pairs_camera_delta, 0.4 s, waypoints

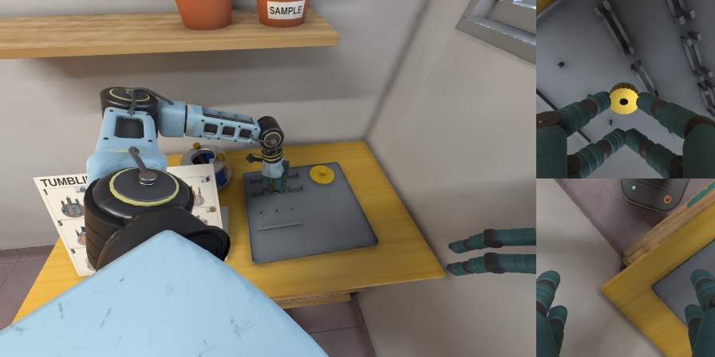R 329 140 281, 0 64 76, -85 -41 34, 112, tips 19 -66 131, 19 66 131, -19 66 131, -19 -66 131. L 32 26 720, 14 67 73, 38 -72 59, 19, tips 18 16 130, 19 -19 131, -19 -6 127, -19 6 127. Base. Head 49 50. Camera 1466, 0 -64 -77

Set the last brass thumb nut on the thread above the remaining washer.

R: position x=+0 y=+0 z=+0 rotation rx=+0.1 ry=+0.0 rz=+0.0 index index_x=+0 index_y=+0 index_z=+0 middle middle_x=+0 middle_y=+0 middle_z=+0 | L: position x=-133 y=-50 z=-15 rotation rx=-0.4 ry=-24.6 rz=-28.4 grip=-15 thumb thumb_x=+0 thumb_y=-12 thumb_z=-4 index index_x=+0 index_y=+21 index_z=-8 middle middle_x=+0 middle_y=+7 middle_z=-4 ring ring_x=+0 ring_y=-7 ring_z=-4 | head pan=-0.1 tilt=+0.0
